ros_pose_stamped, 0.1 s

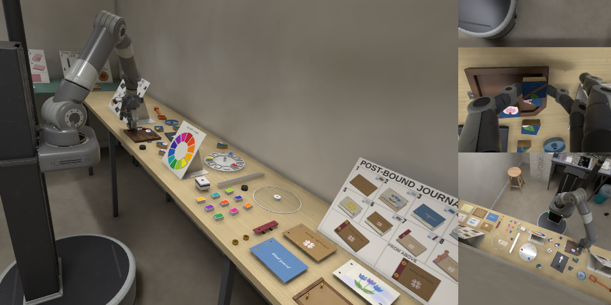R 393 432 64, 0 9 -100, -8 99 9, 43, tips 0 -35 176, 30 94 176, 0 31 178, -30 95 176. Base. Camera 49 -1183 625, 49 77 -40, 86 -49 12
pose: {position: {x: 0.3927, y: 0.4316, z: 0.0639}, orientation: {x: -0.040, y: 0.998, z: 0.044, w: 0.000}}
gripper: {position: 0.0425}
thumb: {thumb_x: 0.0000, thumb_y: -0.0348, thumb_z: 0.1759}
index: {index_x: 0.0303, index_y: 0.0944, index_z: 0.1764}
middle: {middle_x: 0.0000, middle_y: 0.0311, middle_z: 0.1781}
ring: {ring_x: -0.0303, ring_y: 0.0951, ring_z: 0.1759}
base: {forward: 0.0000, left: 0.0000, turn_left: 0.000}

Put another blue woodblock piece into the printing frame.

pose: {position: {x: 0.3938, y: 0.4316, z: 0.0607}, orientation: {x: -0.038, y: 0.998, z: 0.046, w: 0.001}}
gripper: {position: 0.0278}
thumb: {thumb_x: 0.0000, thumb_y: -0.0252, thumb_z: 0.1739}
index: {index_x: 0.0303, index_y: 0.0944, index_z: 0.1763}
middle: {middle_x: 0.0000, middle_y: 0.0175, middle_z: 0.1746}
ring: {ring_x: -0.0303, ring_y: 0.0948, ring_z: 0.1761}
